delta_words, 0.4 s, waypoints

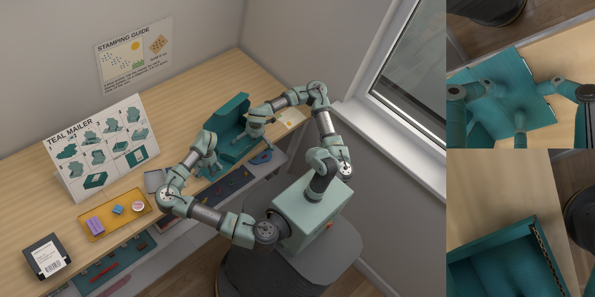R 309 1491 1211, 11 95 28, -11 29 -95, 142, tips 0 -109 127, 94 55 129, -96 55 128. L 88 1506 1014, 7 99 7, -65 10 -75, 43, tips 0 32 134, 24 -14 132, -24 -14 133. Base. Camera 2360, 9 79 60, 99 -11 0

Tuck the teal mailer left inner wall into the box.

R right 5 down 12 away 1 tipaway 1 tipright 5 close 1t500500500i501501499m513497508 L right 1 up 5 away 2 tipaway 0 close 15t500492497i500500501m499500501 B500500500
